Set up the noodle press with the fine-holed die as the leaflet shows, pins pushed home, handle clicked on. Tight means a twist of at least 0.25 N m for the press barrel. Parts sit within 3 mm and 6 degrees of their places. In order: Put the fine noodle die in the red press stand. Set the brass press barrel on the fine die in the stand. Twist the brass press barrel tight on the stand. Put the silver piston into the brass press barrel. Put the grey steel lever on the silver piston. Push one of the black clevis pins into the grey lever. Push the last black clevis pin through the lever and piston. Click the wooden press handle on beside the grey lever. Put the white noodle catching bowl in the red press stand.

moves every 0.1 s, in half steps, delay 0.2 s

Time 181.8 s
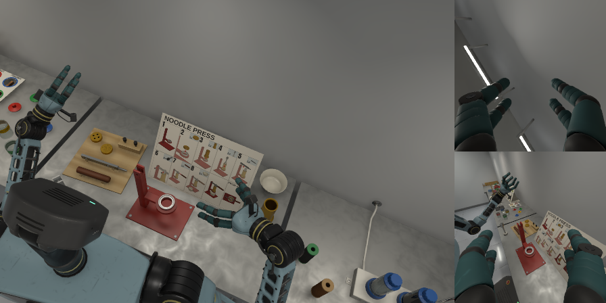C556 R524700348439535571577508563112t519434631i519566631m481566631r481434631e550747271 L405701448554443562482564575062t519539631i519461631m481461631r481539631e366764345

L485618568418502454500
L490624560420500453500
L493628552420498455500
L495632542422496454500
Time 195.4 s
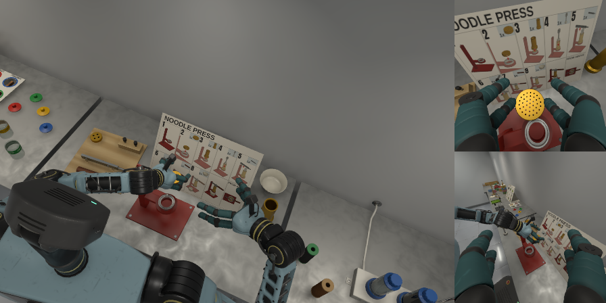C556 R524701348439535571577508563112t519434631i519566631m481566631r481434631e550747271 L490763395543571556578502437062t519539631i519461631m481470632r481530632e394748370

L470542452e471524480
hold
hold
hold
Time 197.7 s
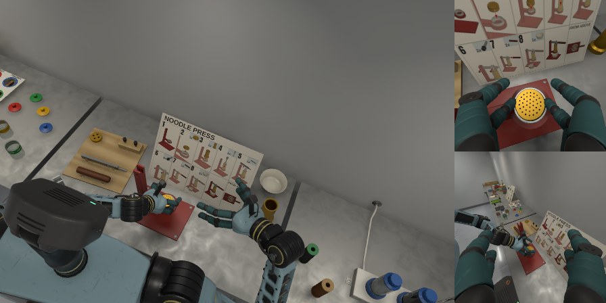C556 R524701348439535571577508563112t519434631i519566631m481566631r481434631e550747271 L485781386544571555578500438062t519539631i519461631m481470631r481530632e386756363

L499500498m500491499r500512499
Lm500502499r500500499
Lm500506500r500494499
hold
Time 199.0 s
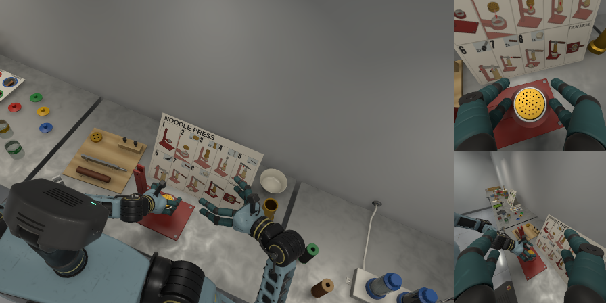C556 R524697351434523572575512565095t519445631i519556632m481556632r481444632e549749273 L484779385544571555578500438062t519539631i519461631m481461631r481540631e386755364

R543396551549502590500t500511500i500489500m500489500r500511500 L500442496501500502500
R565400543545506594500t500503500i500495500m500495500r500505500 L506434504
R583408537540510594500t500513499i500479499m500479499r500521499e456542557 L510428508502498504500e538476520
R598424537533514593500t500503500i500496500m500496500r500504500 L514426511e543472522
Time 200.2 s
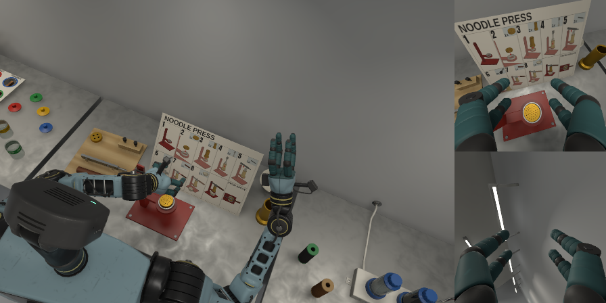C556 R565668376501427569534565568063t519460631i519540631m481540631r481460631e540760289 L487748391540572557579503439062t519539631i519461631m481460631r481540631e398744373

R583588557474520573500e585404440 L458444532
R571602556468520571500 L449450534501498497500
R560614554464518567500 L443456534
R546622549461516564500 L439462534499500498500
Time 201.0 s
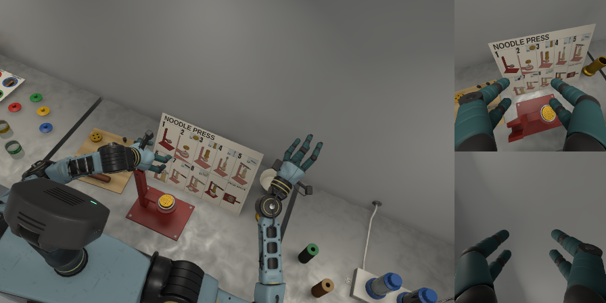C556 R589699394556474579483590541064t519460631i519540631m481540631r481460631e559737278 L472732402541572556580501440062t519539631i519461631m481460631r481540631e388740377

R505634515451508553500 L428480530499500498500
R497634508449506552500 L428482530501500497500
R492634501446504551500 L427484528501500497500
R487634495443502550500e520454526 L426486527
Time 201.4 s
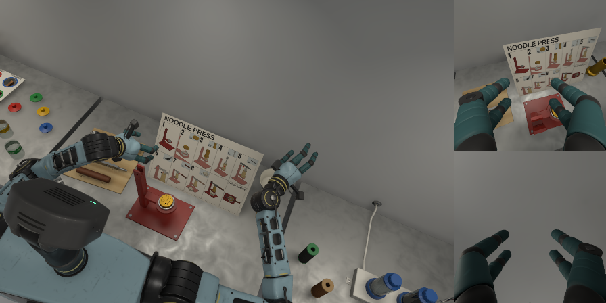C556 R592721398562512578458589520064t519460631i519540631m481540631r481460631e564729281 L461729407543571556579500439062t519539631i519461631m481460631r481540631e379740376

R485632487442502550500e513476534 L426486527499502498500
R482630480440500551500 L426488527e440494488
R478628475435498551500 L426488525
R473628470432494553500 L424490526
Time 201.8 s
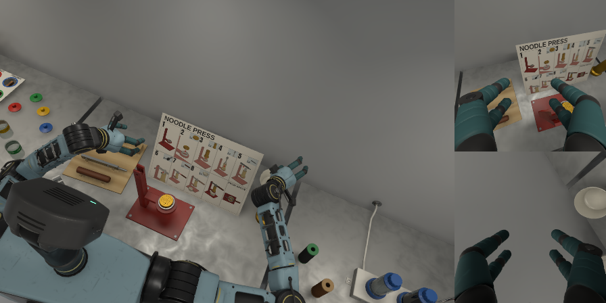C556 R590744398555550567435576496064t519460631i519540631m481540631r481460631e566724286 L450726412544571555579499439062t519539631i519461631m481460631r481540631e369741374

R471624465427492557500 L425488523501500502500
R472616462421490559500 L425490523
R476604462421486559500 L426490520502502504500
R479582468428484554500 L432490520
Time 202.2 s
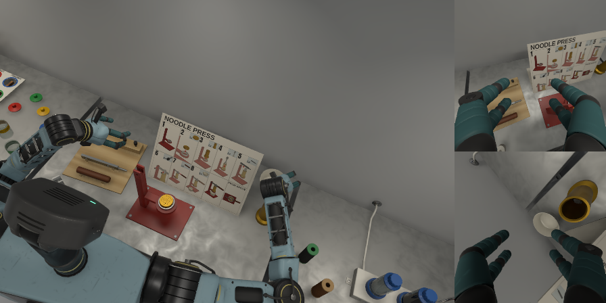C556 R587766392534585541417548470064t519460631i519540631m481540631r481460631e565729295 L438725416544571555579499438062t519539631i519461631m481460631r481540631e360740371

R484558474440486547500 L443492515
R488534483459490531500 L460494509
hold
hold
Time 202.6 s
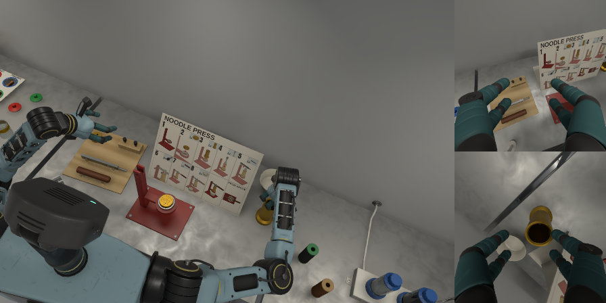C556 R584780387504600507412507453064t519460631i519540631m481540631r481460631e561732311 L428724419544571555578500438062t519539631i519461631m481460631r481540631e354739368

hold
hold
hold
hold
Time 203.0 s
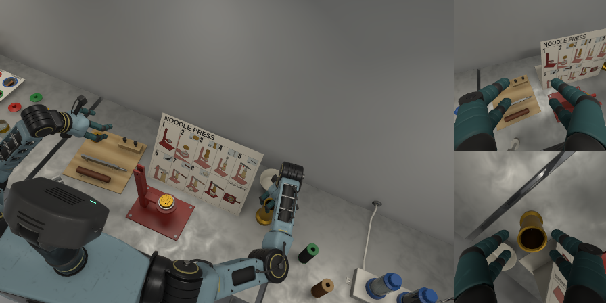C556 R583781386500600501413500451064t519460631i519540631m481540631r481460631e560732313 L426723419544571555578500438062t519539631i519461631m481460631r481540631e353739368

hold
R498496496
R498496495
hold
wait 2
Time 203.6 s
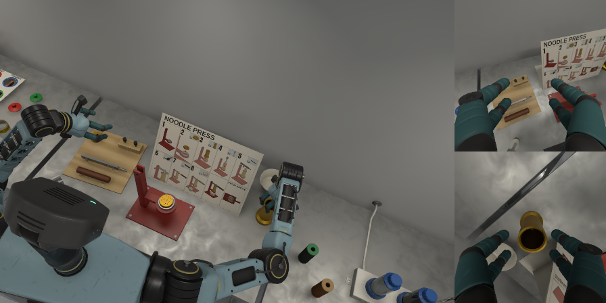C556 R583781386500600501413500451064t519460631i519540631m481540631r481460631e560732312 L426723419544571555578500438062t519539631i519461631m481460631r481540631e353739368

R496508500
R494518501
R491528500497500499500
R493532499
R493534499
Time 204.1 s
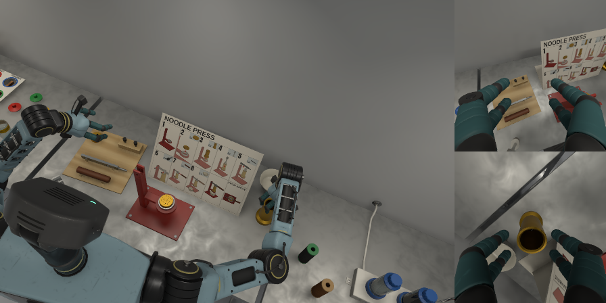C556 R583783386500600501413500451064t519460631i519540631m481540631r481460631e559733313 L426723419544571555578500438062t519539631i519461631m481460631r481540631e353739368

R495534498
R497532497
R497526497
hold
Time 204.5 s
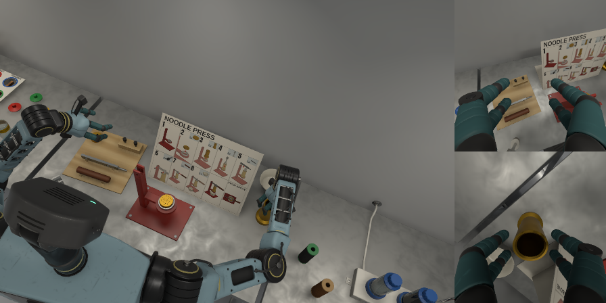C556 R582788386500600499413500451064t519460631i519540631m481540631r481460631e558735313 L426723419544571555578500438062t519539631i519461631m481460631r481540631e353739368

R499508498
R499502498
hold
hold
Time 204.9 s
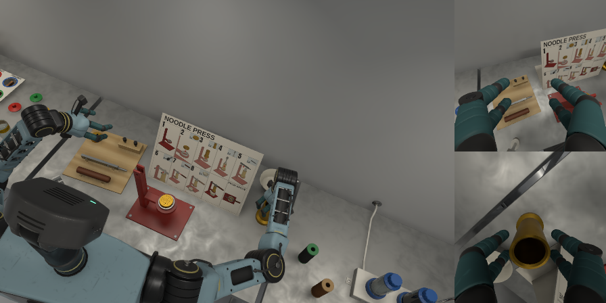C556 R582791386500600499413500451064t519460631i519540631m481540631r481460631e558735313 L426723419544571555578500438062t519539631i519461631m481460631r481540631e353739368

Rt500506500i500494500m500494500r500506500
Rt500512500i500488500m500488500r500512500
Rt500512500i500488500m500488500r500512500
Rt500512500i500488500m500488500r500512500
Rt500502500i500498500m500498500r500502500
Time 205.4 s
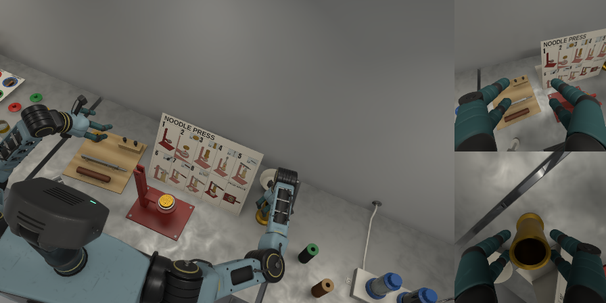C556 R582791386500600499413500451050t519468631i519533631m481533631r481466631e558735313 L426723419544571555578500438062t519539631i519461631m481460631r481540631e353739368

Rt500508498i500487497m500487497r500513497
Rt500520493i500470489m500470489r500530489
Rt500530487i500457477m500456477r500543477
Rt500526489i500461481m500461481r500539481
Rt499526489i500460480m500460480r500539480
Rt499524490i500462481m500462481r500538481
Rt499519494i500468487m500468487r500532487
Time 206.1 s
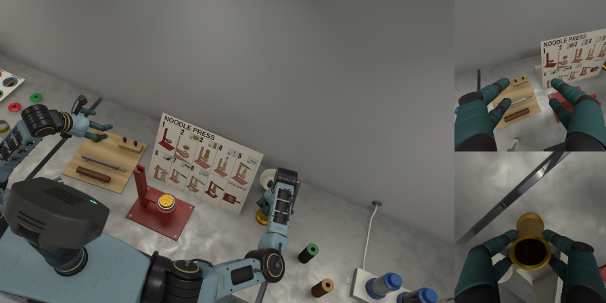C556 R582792386500600499413500451036t519475630i519526630m481526630r481474630e558736313 L426723420544571555578500438062t519539631i519461631m481460631r481540631e353739368

Rt499522492i500464484m500464484r500536484
Rt499525490i500460480m500460480r500539480
Rt499527489i500459478m500459478r500541478
hold
Rt499526489
R497494497
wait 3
R497484497
R497472497
R498456496
R498444496
R497436497
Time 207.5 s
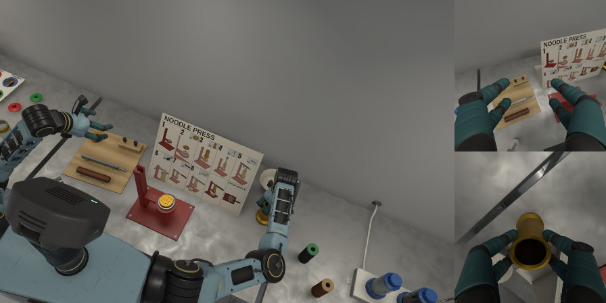C556 R582790386500600499413499451036t519475630i519526631m481527630r481474630e559735313 L427723420543571555578501438062t519539631i519461631m481460631r481540631e353739368

R497444497
R497458497
hold
hold
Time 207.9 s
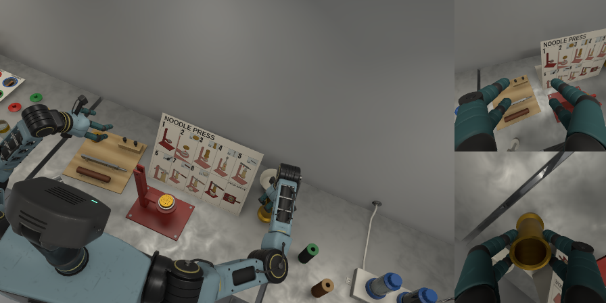C556 R583783386500600499413500451036t519475630i519526631m481527630r481474630e560733313 L427723420544571555578501438062t519539631i519461631m481460631r481540631e353739368

hold
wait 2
R495490498
R494492496
hold
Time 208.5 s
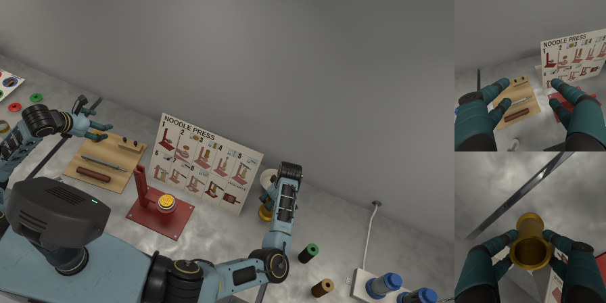C556 R583781386500600499413500451036t519475630i519526631m481527630r481474630e560732313 L427723420543571555578501438062t519539631i519461631m481460631r481540631e353739368

hold
R495490498
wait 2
R474476490500490500500
R448462482503478501500
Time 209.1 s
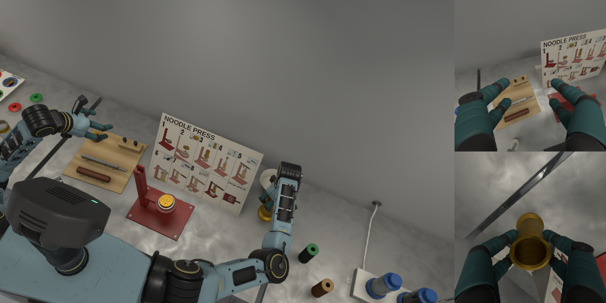C556 R582781386500600499413500451036t519475630i519526631m481527630r481474630e560733313 L427723420543571555578501438062t519539631i519461631m481460631r481540631e353739368

R418444473503464503500
R396434468504456505500t499526490i501459478m501459478r501541478
R382428467504450505500i501459478m501459478r501541478
R375428471507448506500i501459478m501459478r501541478
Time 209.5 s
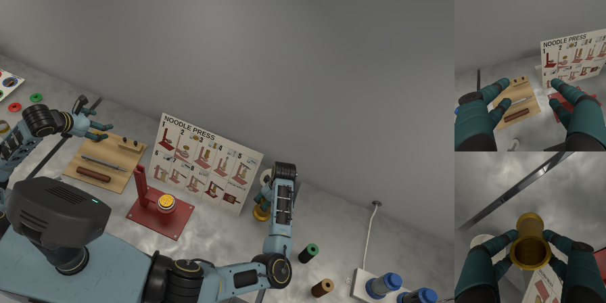C556 R572775383499600501421500438036t519475630i519526631m481527630r481474630e562732307 L427723420544571555578500438062t519539631i519461631m481460631r481540631e353739368

R370432475508446507500i501459478m501459478r501541478e511482482
R368436480510448508500i501459478m501459478r501541478e507486492
R366440486510448508500i501459478m501459478r501541478e506484504
R363442489510448508500i501459478m501459478r501541478e503486516
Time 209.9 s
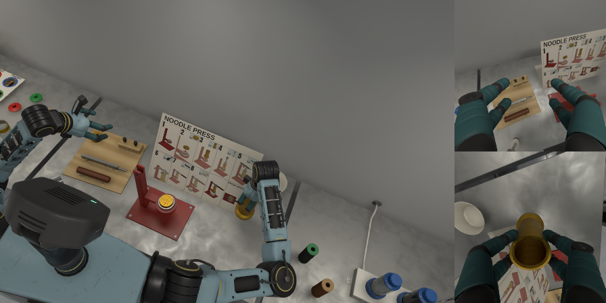C556 R553766380496600505442502419036t519475630i519526631m481526630r481474630e564729303 L427723420543571555578500438062t519539631i519461631m481460631r481540631e353739368

R363444494512448508500i501459478m501459478r501541478e496494530
R360448497513448509500i502459478m502459478r502541478e494494540
R360452501513446509500i502459478m502459478r502541478e487498554
R359454504512444508500i502459478m502459478r502541478e485494564
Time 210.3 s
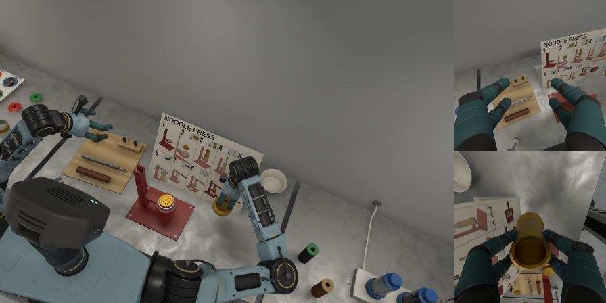C556 R531758379491599509467506406036t519475630i519526631m481526630r481474630e564728306 L426723420543571555578501438062t519539631i519461631m481460631r481540631e353739368

R359458509511442506500i502459478m502459478r502541478e475498577
R357462509511438504500i502459478m502459478r502541478e469490586
R357468514509432500500i502459478m502459478r502541478e459482599
R358474516506424495500i502459478m502459478r502541478e450472608
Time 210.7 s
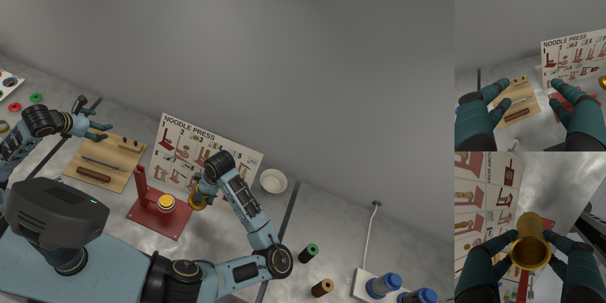C556 R509752380485598511497511401036t519475630i519526631m481527630r481474630e560727317 L426723420543571555578501438062t519539631i519461631m481460631r481540631e353739368

R371486516500416485500i502459478m502459478r502541478e443452613
R390496514496412476500i502459478m502459478r502541478e443432607
R421504509493418470500i502459478m502459478r502541478e448422589
R450508505493432470500i502459478m502459478r502541478e454424569
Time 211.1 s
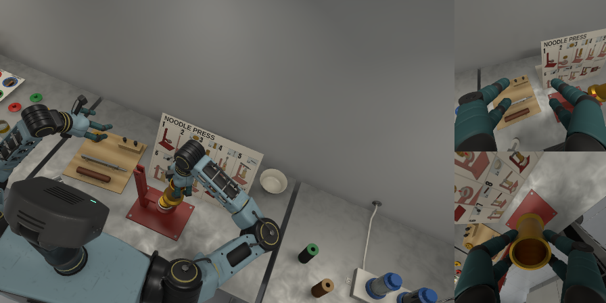C556 R489751383488599505541510409036t519475630i519526631m481527630r481474630e552721335 L426723420543571555578501438062t519539631i519461631m481460631r481540631e353739368

R476504500495456478500i502459478m502459478r502541478e469448543
R490500498497476488500i502459478m502459478r502541478e487470519
Ri502459478m502459478r502541478e496486506
Ri502459478m502459478r502541478
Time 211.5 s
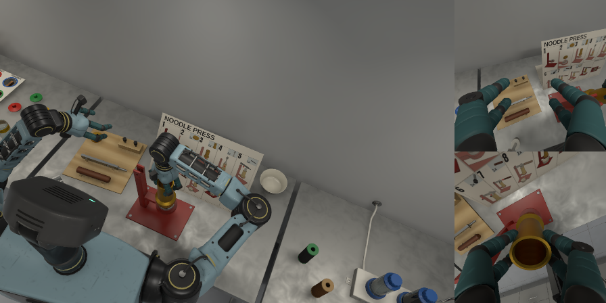C556 R483753384500600499566499425036t519475630i519526631m481526630r481474630e546712343 L426723420544571555578500438062t519539631i519461631m481460631r481540631e353739368

Ri502459478m502459478r502541478
Ri502459478m502459478r502541478
R499494498i502459478m502459478r502541478
R499504498i502459478m502459478r502541478
R502514499i502459478m502459478r502541478
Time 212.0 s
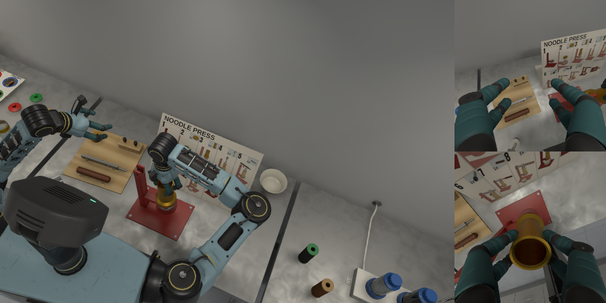C556 R483753384501600499568499426036t519475630i519526631m481526630r481474630e546712343 L426723420544571555578500438062t519539631i519461631m481460631r481540631e353739367

R502524499i502459478m502459478r502541478
R502526499501500502500i502459478m502459478r502541478
R501522497i502459477m502459477r502541478
R501518497i502459477m502459477r502541478
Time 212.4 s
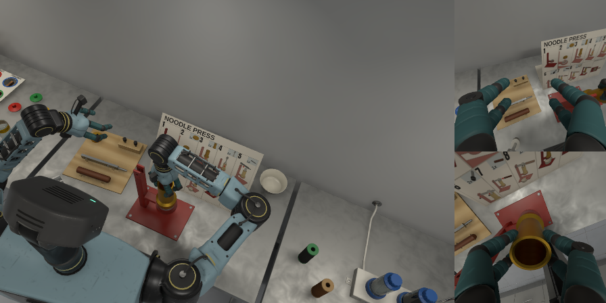C556 R483758384501600499568499426036t519475630i519526631m481526630r481474630e546714343 L426723420544571555578500438062t519539631i519461631m481460631r481540631e353739367

R498512496i502459477m502459477r502541478
R498508496i502459478m502459478r502541478
Ri502459478m502459478r502541478
Ri502459478m502459478r502541478
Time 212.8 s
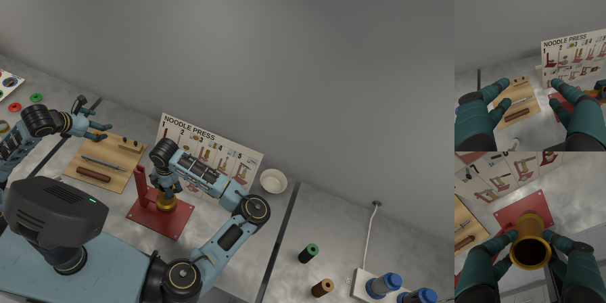C556 R483761384500600499568499426036t519475630i519526630m481526630r481474630e546715342 L426723420544571555578500438062t519539631i519461631m481460631r481540631e353739367

Rt498525490i502459477m502458477r503541478
Ri503459478m503459478r503541478
Ri503459478m503459478r503541478
Ri503459477m503458477r503541478
R499494498500508500500i503459477m503458477r503541478
R499494498500544500500i503459478m503458478r503541478
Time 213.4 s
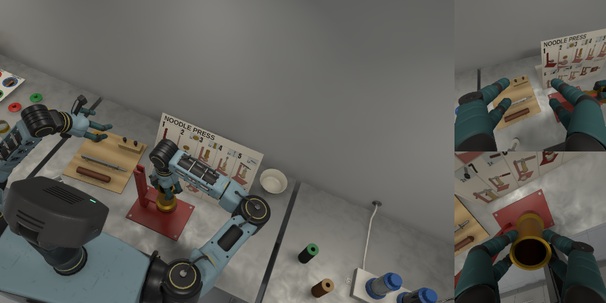C556 R483762384500600500567500426036t519475630i519526630m481527630r481474630e546715342 L426723420544571555578500438062t519539631i519461631m481460631r481540631e353739367

R498494496500586500500i503459478m503458478r503541478
R498494496500620500500i503459478m503458478r503541478
R498494496500636500500i503459478m503458478r503541478e500504500
R498494496500642500500i503459478m503458478r503541478
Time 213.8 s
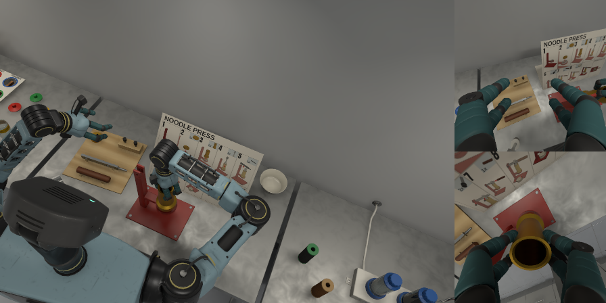C556 R483762384500600500545500411036t519475630i519526630m481527631r481474630e546716342 L426723420544571555578500438062t519539631i519461631m481460631r481540631e353739367

R498494496500644500500i503459478m503458478r503541478
R498494496500644500500i503459478m503458478r503541478
R498494496500644500500i503459478m503458478r503541478
R498494496500644500500i503459478m503458478r503541478
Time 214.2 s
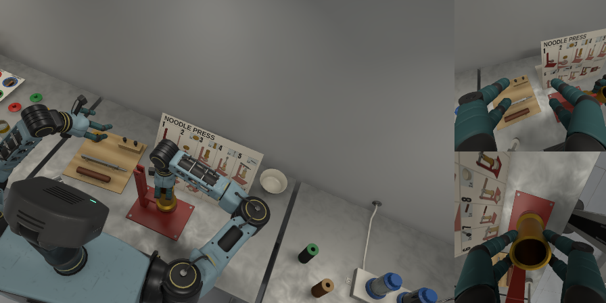C556 R483762384500600500469500405036t519475630i519526630m481527631r481474630e546718342 L426723420544571555578500438062t519539631i519461631m481460631r481540631e353739368

R498494495500644500500i503459478m503458478r503541478
R496494495500644500500i503459478m503458478r503541478e496508502
R497494497500644500500i503459478m503458478r503541478
R497494497500644500500i503459478m503459478r503541478
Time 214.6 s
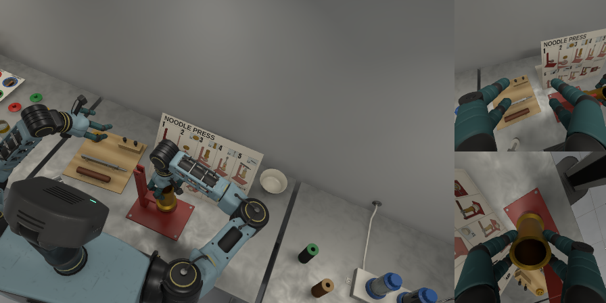C556 R483762384500600500410500456036t519474630i519526630m481527630r481474630e546720342 L426723420544571555578500438062t519539631i519461631m481460631r481540631e353739368

R497494497500644500500i503459478m503459478r503541478
R497494497500644500500i503459478m503459478r503541478e496506502
R497494497500644500500i503459478m503459478r503541478e501490502
R497494497500644500500i503459478m503459478r503541478
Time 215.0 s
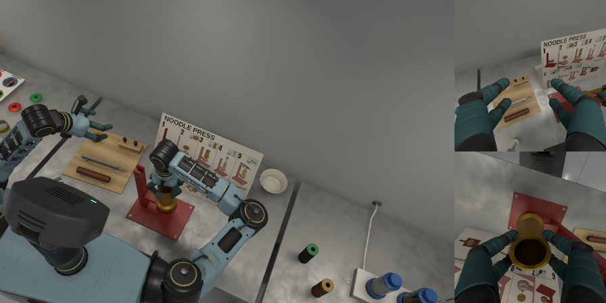C556 R483762384500600500406500533036t519474630i519526630m481527630r481474630e545722342 L426723420544571555578500438062t519539631i519461631m481460631r481540631e353739368

R497494497500644500500i503459478m503459478r503541478e499494503
R497494497500644500500t499525491i503459478m503458478r503541478
R497494497502644499500i503459478m503458478r503541478
R497494499502644499500i503459478m503458478r503541478e501494502
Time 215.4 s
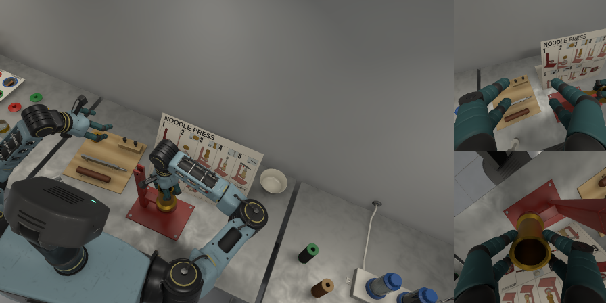C556 R483762384500600500458500591036t519474630i519526630m481527630r481474630e545721342 L426723420544571555578500438062t519539631i519461631m481460631r481540631e353739368

R497494499500644500500i503459478m503458478r503541478e502486504
R497494499500644500500i503459478m503458478r503541478
R497494499500644500500i503459478m503458478r503541478
R497494499502644499500i503459478m503458478r503541478
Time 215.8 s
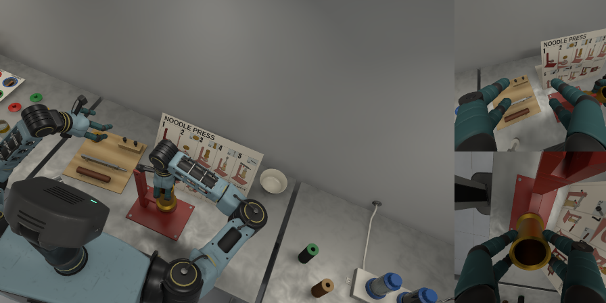C556 R483762384500600500536500593036t519474630i519526630m481527631r481474630e545720342 L426723420544571555578500438062t519539631i519461631m481460631r481540631e353739368

R497494499502644499500i503459478m503458478r503541478
R497494499500644500500i503459478m503458478r503541478e496510500
R499494498500636500500i503459477m503458477r503541477
R499494498500600500500i503459477m503458477r503541477
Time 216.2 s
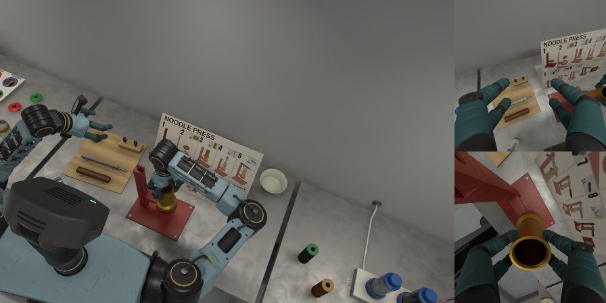C556 R483762384500600500592500540036t519474630i519526630m481527631r481474630e544723342 L426723420544571555578500438062t519539631i519461631m481460631r481540631e353739368

Ri503459478m503458478r503541478
Ri503459478m503458478r503541478
Ri503459478m503458478r503541478
Ri503459477m503458477r503541477
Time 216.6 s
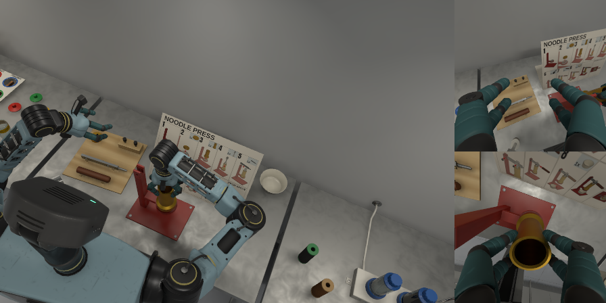C556 R483762384500600500599500489036t519474630i519526630m481527630r481474630e544724341 L426723420544571555578500438062t519539631i519461631m481460631r481540631e353739368

Ri503459477m503458477r503541477
R497500499t499519494i502467485m502467485r502533485
Rt500507499i501488497m501488497r501512497
Rt500499500i500501500m500501500r500499500
Rt500497500i500503500m500503500r500497500
Rt500495500i500504500m500504500r500495500
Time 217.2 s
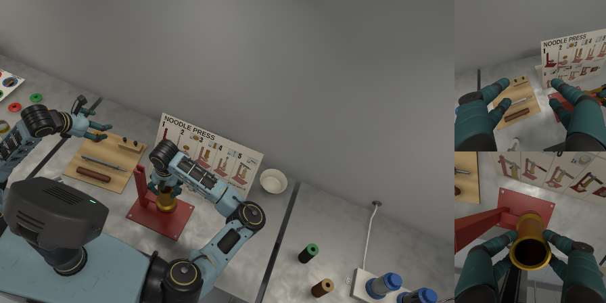C556 R483762384500600500599500487037t519474630i519527631m481528631r481473631e544724342 L426723419544571555578500438062t519539631i519461631m481460631r481540631e353739368

Rt500492500i500506500m500506500r500493500
Ri500507500m500506500
Ri500504500
Rt500499500m500501500
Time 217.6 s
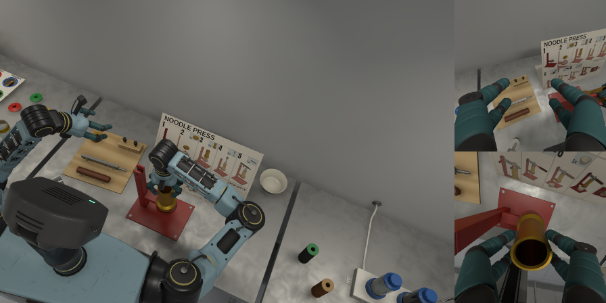C556 R483762384500600500599500487049t519467630i519533631m481533631r481468631e544724342 L426723420544571555578500438062t519539631i519461631m481460631r481540631e353739368

Rt500500501
R501498497500494500500
R501498497500456500500
R501498497500414500500
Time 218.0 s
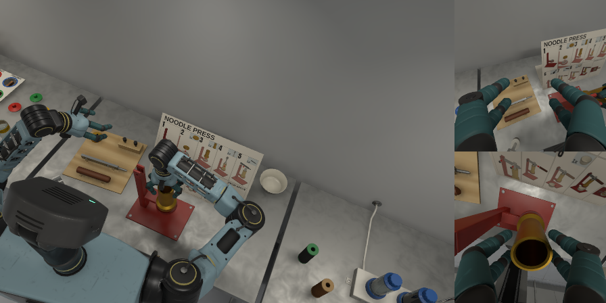C556 R483762384500600500599500488054t519465631i519535631m481536631r481465631e544724342 L426723420544571555578500438062t519539631i519461631m481460631r481540631e353739368

R501498497500380500500
R501498497500366500500e505484502
R501498497500360500500
R501500497500358500500
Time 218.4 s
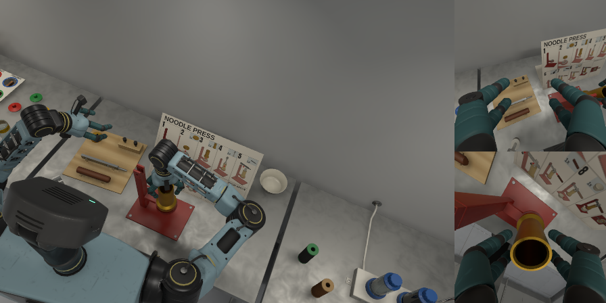C556 R483762384500600500591500541054t519465631i519535631m481536631r481465631e544722342 L426723420544571555578500438062t519539631i519461631m481460631r481540631e353739368

R501500497500356500500
R501500497500356500500
R501498497500356500500e505480502
R501498497500356500500
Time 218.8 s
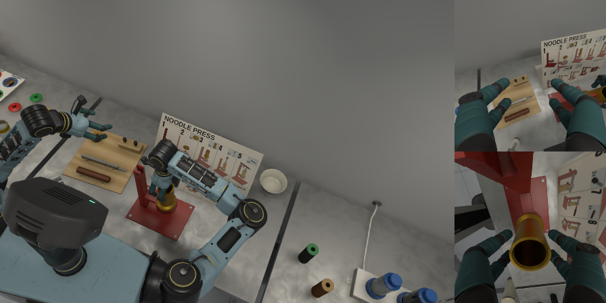C556 R483762384501600500535500594054t519465631i519535631m481536631r481465631e545720342 L426723420544571555578500438062t519539631i519461631m481460631r481540631e353739368

R501498497500356500500
R499498498498356501500
R499498498498356501500
R499498498500356500500
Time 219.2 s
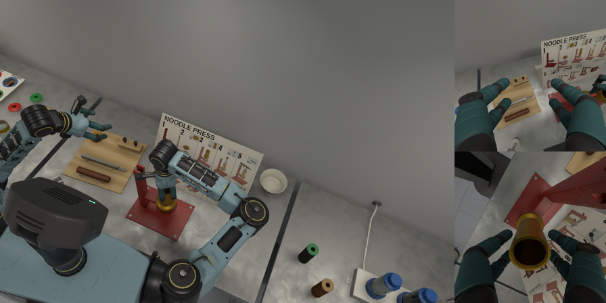C556 R483762384500600500457500590054t519465631i519535631m481536631r481465631e546718342 L426723420544571555578500438062t519539631i519461631m481460631r481540631e353739368

R501500497500356500500
R501500497500356500500
R501500497500356500500e501486502
R501498497500356500500
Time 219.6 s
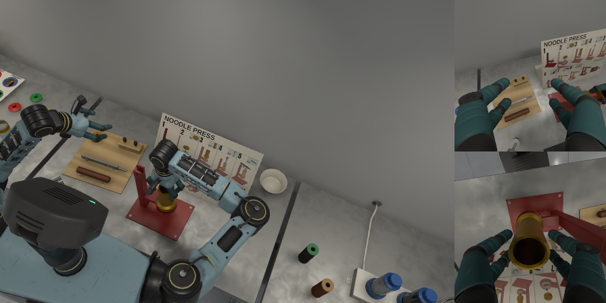C556 R483762384500600500405500532054t519465631i519535631m481536631r481465631e546717342 L426723420544571555578500438062t519539631i519461631m481460631r481540631e353739368

R501498497500356500500
R501498497500356500500
R501500497500356500500
R499500498500356500500
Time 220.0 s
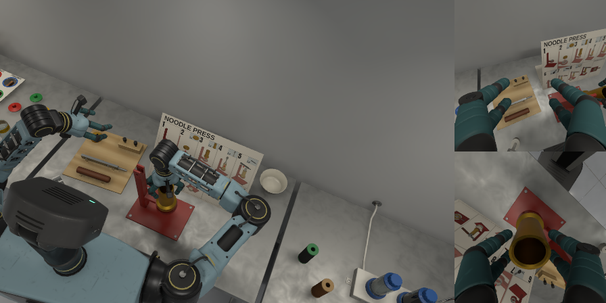C556 R483762384500600500411499455054t519465631i519535631m481536631r481465631e547715342 L426723420544571555578500438062t519539631i519461631m481460631r481540631e353739368

R499498498500356500500
R499498498502356499500e501488502
R501498497502356499500
R501498497500356500500
